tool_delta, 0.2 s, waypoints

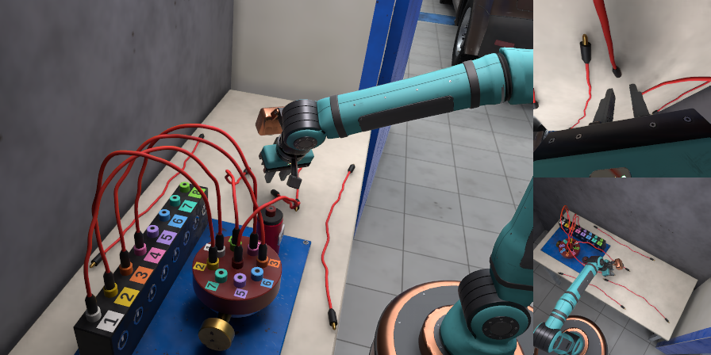R 69 639 946, -17 88 45, -93 0 -36, 27. Base. Camera 704, 4 56 83, 100 -7 0

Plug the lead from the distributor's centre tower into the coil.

R502499505500500500500 B500500500
